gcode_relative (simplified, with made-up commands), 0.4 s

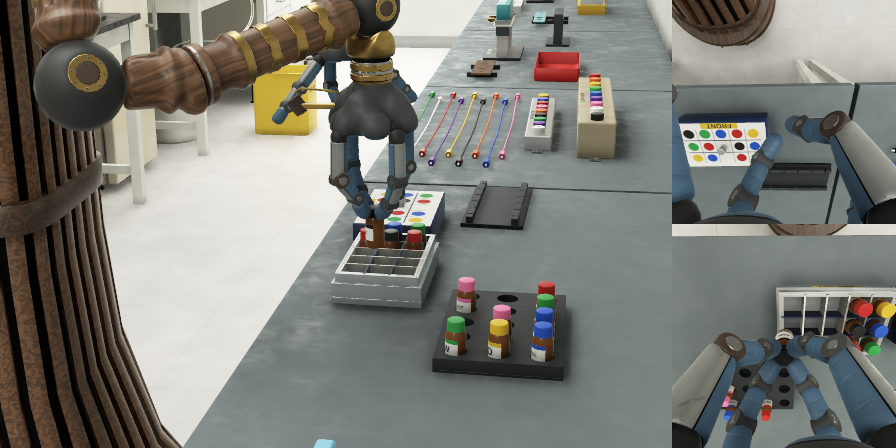R 502 -168 153, 1 0 -100, 75 66 1, 17, tips 0 -18 178, 18 -1 178, 0 18 179, -18 0 179. L 398 321 173, 1 0 -100, -65 76 0, 12, tips 0 16 179, 146 0 158, 0 -16 179, -146 0 158. Camera 676 -1697 625, -14 94 -31, 99 14 -2

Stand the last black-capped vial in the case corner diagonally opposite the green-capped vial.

T1 G91 G1 X-27.9 Y15.8 Z-31.1 A0.0 B0.0 C0.0 S1.7
T2 G91 G1 X-0.1 Y0.0 Z0.0 A0.0 B0.0 C0.0 S11.7
